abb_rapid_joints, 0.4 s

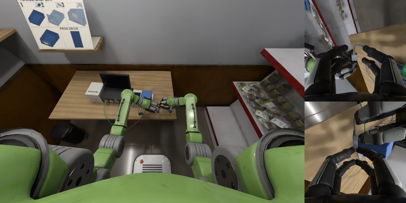R joints 6 -22 59 57 72 -96 -46, 524 -75 98, 29 64 -71, 29 65 70, 0, tips 18 -5 146, 18 8 146, -18 4 145, -18 -5 145. L joints -6 -12 51 54 85 -111 -67, 473 -30 107, -6 -75 -66, 34 61 -72, 35, tips 18 25 147, 18 -26 147, -18 -25 147, -18 26 146. Torso joints 828. Base. Camera 102 0 810, 53 0 -85, 0 -100 0
T_ROB_R: MoveAbsJ [6.0,-22.3,58.7,57.3,71.8,-95.8,-45.7], vmax, fine, tool0;
T_ROB_R: g_MoveTo 0.0;
T_ROB_R: Set_thumb [18.2,-5.5,145.6];
T_ROB_R: Set_index [18.4,8.2,145.7];
T_ROB_R: Set_middle [-18.4,4.5,145.0];
T_ROB_R: Set_ring [-18.4,-4.7,144.9];
T_ROB_L: MoveAbsJ [-5.7,-11.9,51.3,54.1,84.5,-111.2,-67.2], vmax, fine, tool0;
T_ROB_L: g_MoveTo 34.8;
T_ROB_L: Set_thumb [18.1,25.2,146.6];
T_ROB_L: Set_index [18.4,-25.6,146.8];
T_ROB_L: Set_middle [-18.4,-24.9,147.0];
T_ROB_L: Set_ring [-18.4,25.8,146.5];
Set_torso [827.5];
Set_base [0.0,0.0,0.0];

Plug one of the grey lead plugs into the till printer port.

T_ROB_R: MoveAbsJ [6.0,-22.4,58.7,57.3,71.9,-95.8,-45.7], vmax, fine, tool0;
T_ROB_R: Set_thumb [18.3,21.4,128.6];
T_ROB_R: Set_index [18.4,-30.8,118.4];
T_ROB_R: Set_middle [-18.4,-30.9,117.7];
T_ROB_R: Set_ring [-18.4,30.3,118.9];
T_ROB_L: MoveAbsJ [-7.4,-10.8,48.8,53.6,82.9,-107.3,-69.9], vmax, fine, tool0;
T_ROB_L: g_MoveTo 14.4;
T_ROB_L: Set_thumb [18.1,14.5,146.7];
T_ROB_L: Set_index [18.4,-14.0,146.9];
T_ROB_L: Set_middle [-18.4,-17.5,147.1];
T_ROB_L: Set_ring [-18.4,14.0,146.5];
Set_base [-0.1,0.0,0.0];
